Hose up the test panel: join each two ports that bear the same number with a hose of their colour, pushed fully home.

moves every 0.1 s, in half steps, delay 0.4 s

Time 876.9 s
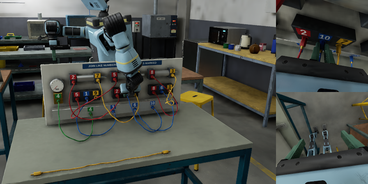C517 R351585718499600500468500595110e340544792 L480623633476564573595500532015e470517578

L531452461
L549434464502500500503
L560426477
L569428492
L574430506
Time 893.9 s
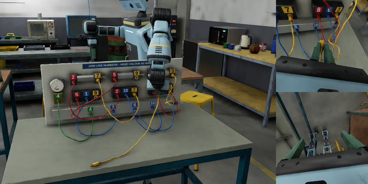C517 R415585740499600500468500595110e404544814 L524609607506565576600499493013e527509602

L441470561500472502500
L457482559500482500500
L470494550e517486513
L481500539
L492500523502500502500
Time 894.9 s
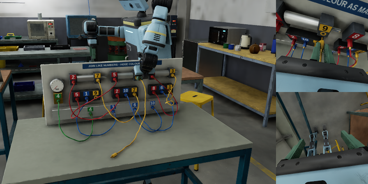C517 R415585739499600500468500595110e404544814 L500596632476564573595500532013e530490615

L500504504502510500500
L497506506506518503500
L495504508506512503500
L497502508502504500500
L497500510
L497498512
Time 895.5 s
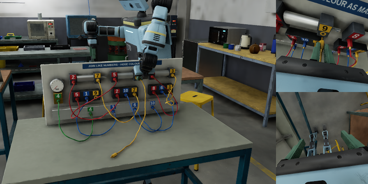C517 R415585740499600500468500595110e404544814 L500597633478564574596500529013e529490615

L495500512
L495500512
L495500514
L494500518502500500500
hold
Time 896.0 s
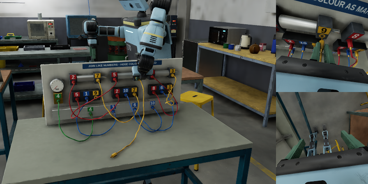C517 R415585740499600500468500595110e404544814 L499597635482562576597500523013e528492613

hold
hold
hold
hold
hold
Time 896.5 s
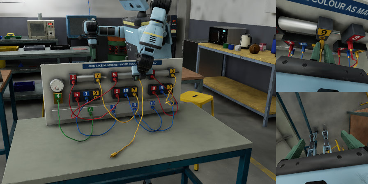C517 R416585739499600500468500595110e404544814 L498597636482562576597500523013e528491614

hold
L497502516
L501502512
L505500510
L503498508
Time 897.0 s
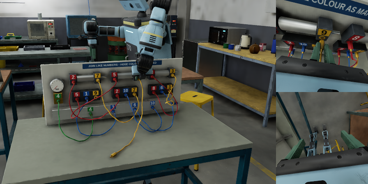C517 R415585739499600500468500595110e404544814 L498597636482562576597500523013e528491614

L499496506
L496496504
L494498503
L494502501
L496506502
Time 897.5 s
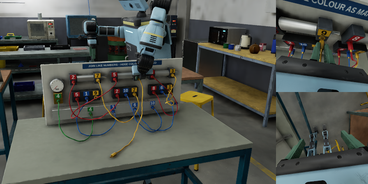C517 R415585739499600500468500595110e404544814 L498597636481562576597500524013e528491614

L500508504
L504506504
L506504504
L505500506
L504500504
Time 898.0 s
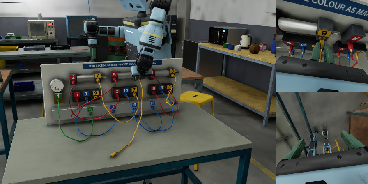C517 R415585740499600500468500595110e404544814 L498597636482561577597500523013e528492613

L500500504
hold
hold
hold
hold
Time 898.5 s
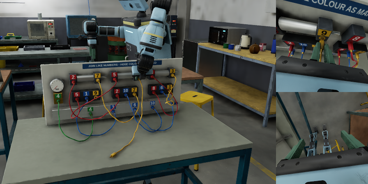C517 R415585739499600500468500595110e404544814 L498597636481561577597500524013e529491613

L494498522504500500500
L491498537506502503500
L488496543508502503500
L488496547512500501500
L488496549512500501500
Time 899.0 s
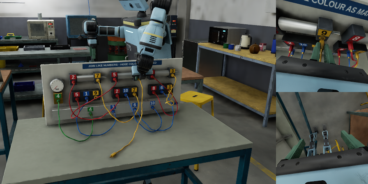C517 R415585739499600500468500595110e404544814 L498597636482562577597500524013e528492613

L488496551
hold
hold
hold
hold
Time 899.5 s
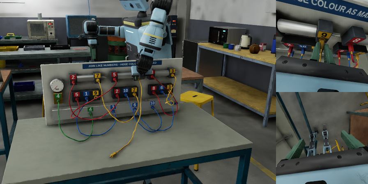C517 R416585738499600500468500595110e404544814 L498597638482560578597500523013e528491613

hold
hold
L488496549
L487496553
L487496555
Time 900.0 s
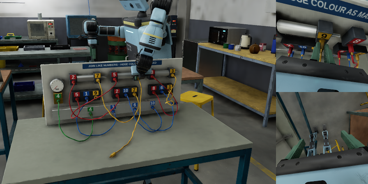C517 R416585738499600500468500595110e404544814 L497597639482561577597500523013e528491614

L488496551
L493498534506500503500
L497498512500500500500e496502498
L500500502498500500500e494504497
L502502498e498502498
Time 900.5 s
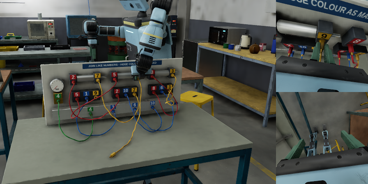C517 R416585738499600500468500595110e404544814 L497597639482561577597500523013e528491614

L502502496
L502502496500500500500
hold
hold
L502500498498500500512
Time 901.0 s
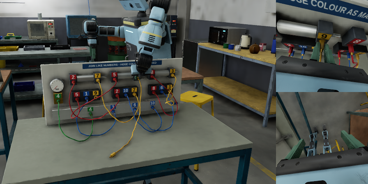C517 R415585740499600499468500595110e404544814 L497597639482562576597500523014e527491614

L502500500500500500500
L500500502
L500498498
L506486482e516494505
L511476465500498500500e531490509
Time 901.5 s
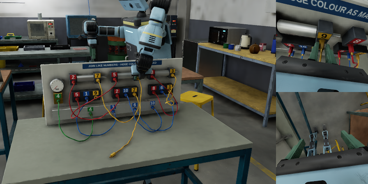C517 R415585740499600500468500595110e404544814 L497597639481562576597500524026e528491614

L517482445500486500500e534496505
L520496433500474498500e530504499
L515510437500466498500
L511520445498464498500
L508526453498462498500
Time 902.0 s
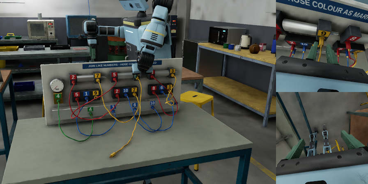C517 R415585740499600499468500595110e404544814 L499593633480562576597500525026e531490615

L508530455498462500500
L508530456500462500500
L508530456500462498500
L508530456498464498500
L508530455498464498500
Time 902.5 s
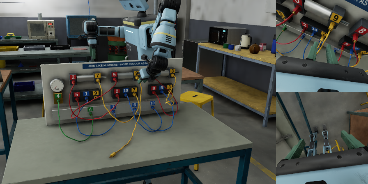C517 R415585740499600500468500595110e404544814 L503598617457563565583499556026e539494613

L508530456498462500500
L508530456498462500500
L508528456498462500500
L510530455500462498500
L510530455500464498500
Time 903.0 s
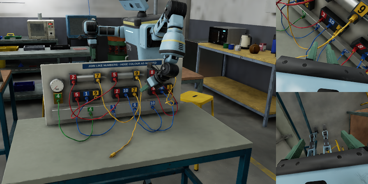C517 R415585740499600500468500595110e404544814 L505606605438563546558498581026e546500610

L508530455498464500500
L508530456498462500500
L510530457498462498500
L510530455498462498500e507520493
L508528455498462500500e503524490
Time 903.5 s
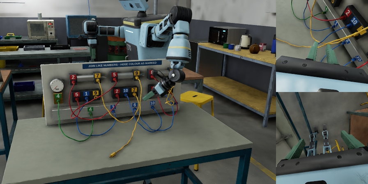C517 R415585740499600500468500595110e404544814 L507614592426564521526498597026e552507608

L510530455500462500500
L510530455498462498500
L510530457498464498500
L508528456500464500503
L510528455498462500500
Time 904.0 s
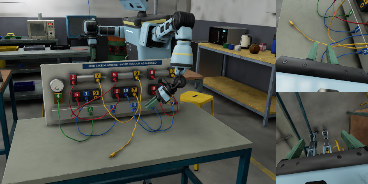C517 R415585740499600500468500595110e404544814 L510622580423564493490499599026e555513606

L510530455498462500500
L510530455498462498500
L510530455498462498500
L510528455498462500500
L512528455500462500500
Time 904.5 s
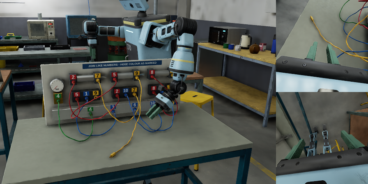C517 R415585740499600500468500595110e404544814 L512631567431564466455499590029e559520605

L510528455500462500500
L510528457498464500500
L509524465498470500500
L508516475500478500500
L505508486500488500500
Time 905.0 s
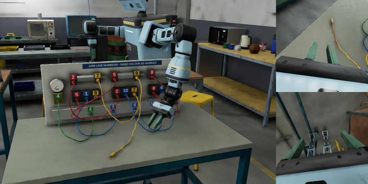C517 R415585740499600500468500595110e404544814 L515639555448565444427499568029e558529602

hold
hold
B501500500
B508500500
B521500501
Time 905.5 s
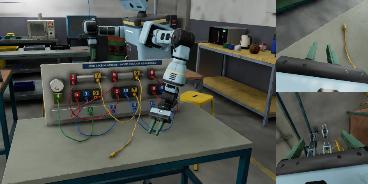C517 R415585740499600500468500595110e404544814 L517644548460564435414499552029e556535601

L496502500500500498500 B536499501
B548499501
B555499501
B558499502
B556500502
B550500502
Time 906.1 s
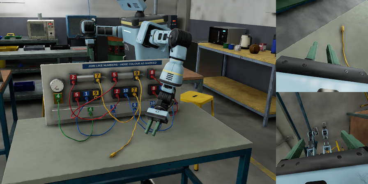C517 R408584737499600499468500595110e396544811 L510643546460564434414500552029e548535598

B541499501
B528499501
B513500500
hold
hold
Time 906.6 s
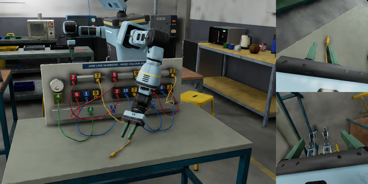C517 R378585727500600500467500594110e366544801 L481644536461565434414500551029e520535589

hold
hold
hold
hold
hold
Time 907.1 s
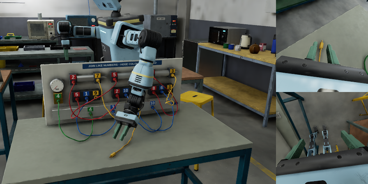C517 R372585724499600500467500594110e359544799 L475644534461564434414500551029e513535587

hold
hold
L493516493
L487534487
L482554480500502500500
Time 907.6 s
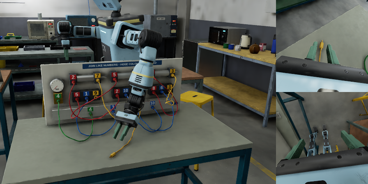C517 R371585724499600500467500594110e359544799 L475644534461564434414500551029e513535587

L480566478
L485560487
L492542495
L498526498
L500516500
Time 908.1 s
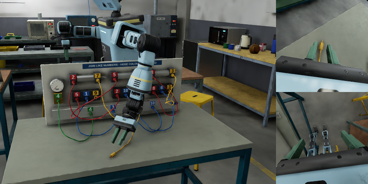C517 R371585724499600500467500594110e359544799 L472651531461564434414500552029e511542585

L502508500
hold
hold
L500502500500500498471
hold
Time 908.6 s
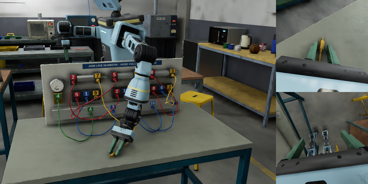C517 R371585724499600500467500594110e359544799 L470661529460564434414500552029e507553585

hold
L504502498500500500500
hold
L502502498
hold
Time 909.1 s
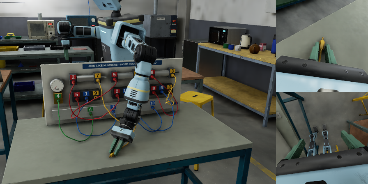C517 R371585725499600500467500594110e359544799 L469661529460564434415500552015e507553585

hold
L502478502
L503454506500502500500
L495438514500516500500
L484436523502530500500
L480444526502536500500
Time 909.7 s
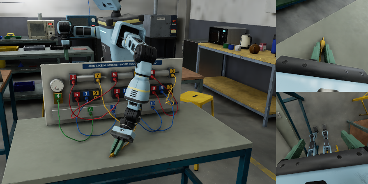C517 R371585724499600500467500594110e359544799 L470661529460564434415500552014e507553585

L478454526500538500500
L478460524500538500500
L478464524502538500500
L478466524502538500500
L478466524500540500500
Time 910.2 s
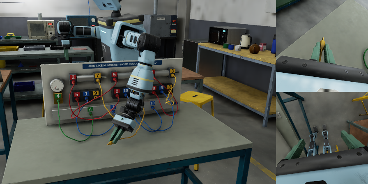C517 R371585724499600500467500594110e359544799 L467646533449565443426500567014e512539586

L478466524500540500500
L478468524502538500500
L480468524502538500500
L480468524500538500500
L480468524500538500500
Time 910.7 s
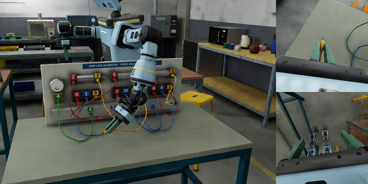C517 R371585724499600500467500594110e359544799 L461636540432564465454500589014e513530587

L478468526500540500500
L478468524502540500500
L480466524502538500500
L480468524500538500500
L480468524500538500500
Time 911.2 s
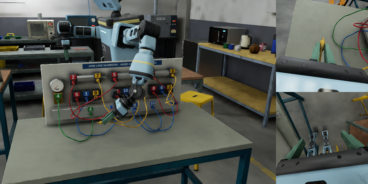C517 R371585724499600500467500594110e359544799 L455627547424565491489500599014e511525588

L480468526502538500500
L480468528502538502500
L479472530500538502500
L477472536500538500500
L477474540500536500500
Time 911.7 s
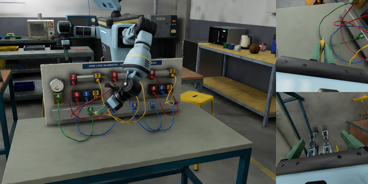C517 R371585724499600500467500594110e359544799 L450618554426565520526500597014e506521587

L476478544500538500500
L476482552502538500500
L475486562502538500500
L474492574500538500500
L473496584500538500500
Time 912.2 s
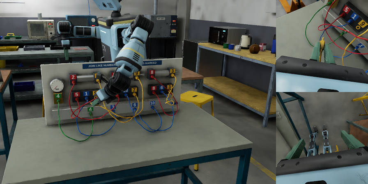C517 R371585724499600500467500594110e359544799 L444610563438565545558500581014e503519587

L472502594502538500500
L476512598502536500500
L490528595500530500500
L507542589500524502500
L522550570
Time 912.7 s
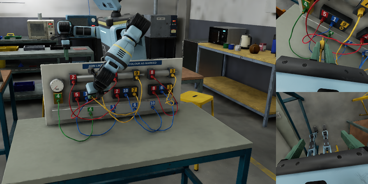C517 R371585724499600500467500594110e359544799 L436607582458565564584500554014e498518586

L530552551500504500500
L525540536
L516528527
L507514513
L504504504
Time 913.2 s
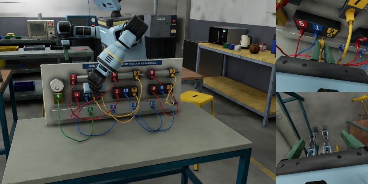C517 R371585724499600500467500594110e359544799 L436616607475564573595500532014e496522585

hold
hold
hold
hold
L497500506
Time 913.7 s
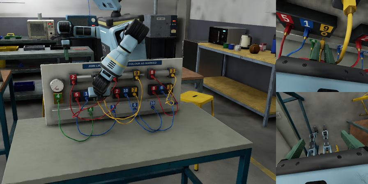C517 R371585724499600500467500594110e359544799 L440622613476565573595500531014e497525584

L495500512498502500500
L497500514
L497500514
L495500512
L495500512
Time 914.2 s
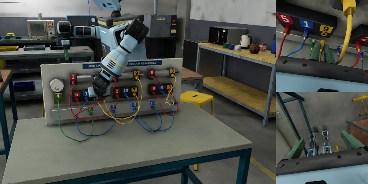C517 R371585724499600500467500594110e359544799 L439622614476565572595500531014e497525584

L497500514
L497500514502500500500
L497498512
L497498512
hold
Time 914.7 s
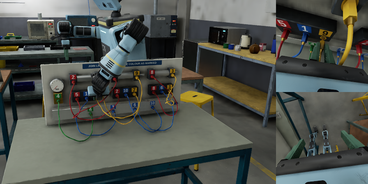C517 R371585724499600500467500594110e359544799 L438622617477565572595500530014e496524584

hold
L494498524506500501500
L491496537508500501500
L490496543510500503500
L488494549512500503500
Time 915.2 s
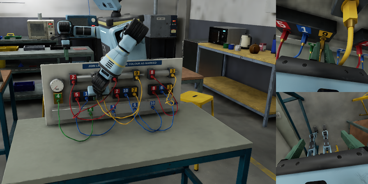C517 R371585724499600500467500594110e359544799 L438622618477565572595500530014e496524584

L488494551
L490494549
L490494547512500503500
hold
hold
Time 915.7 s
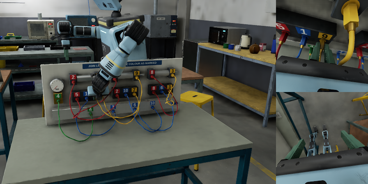C517 R372585723499600500467500594110e359544798 L438622619477564573595500531014e496525584

hold
L488494551
L487494553
L487494555
L488494551
L497496510498500500500
hold
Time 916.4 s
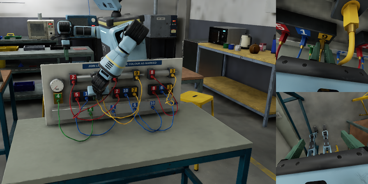C517 R372585723499600500467500594110e359544799 L438622619477564573595500531014e496525584

hold
hold
L495498512
hold
hold
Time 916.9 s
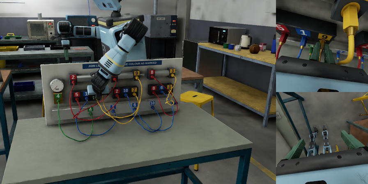C517 R371585725499600500467500595110e359544799 L438622619478566571595500530014e495524584

L497498506504498500500
L498498504
hold
hold
L497496506504498502512
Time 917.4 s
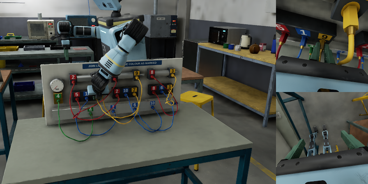C517 R371585724499600500467500594110e359544799 L438622619477566572595500530014e495524584

L495496510
hold
L500498498
L506486482
L507472462
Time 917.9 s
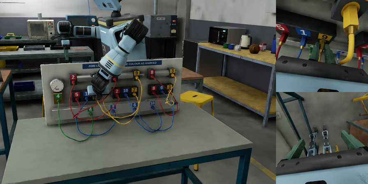C517 R371585724499600500467500594110e359544799 L437622620476564573595500531024e496525584

L503452442
L498438426
L485432420
L473432421
L462438423502504498500
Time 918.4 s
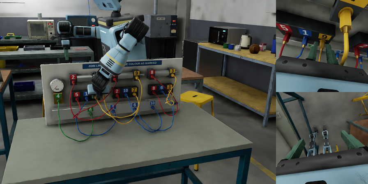C517 R371585724499600500467500594110e359544799 L438619617476564573595500531026e496522585

L452446426502508498500
L448456431502510500500
Re500500502 L445462437500512500500e437522489
L447470443500512500500e420514495
L446472447500512500500
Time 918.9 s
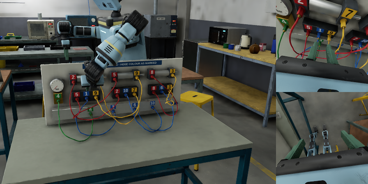C517 R371585724499600500467500594110e359544799 L433600595477563574595500530026e494516586

L455478458500510500500
L466488469500508500500
L482492480500504502500
hold
hold
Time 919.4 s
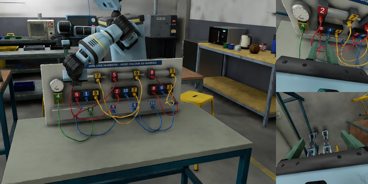C517 R371585724499600499467500594110e360544799 L418590578486563576598499519026e476521584

L500500500500500500500
hold
hold
hold
hold
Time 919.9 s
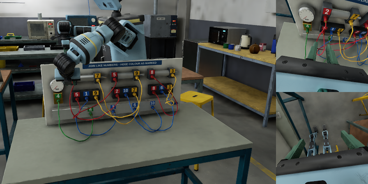C517 R371585724499600500467500594110e360544799 L414588574488563577599500515026e468524584

hold
hold
hold
hold
hold
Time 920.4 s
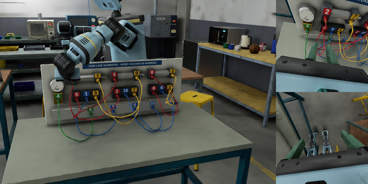C517 R371585724499600500467500594110e360544799 L413588574488563577599500515026e467524584

hold
hold
hold
hold
hold
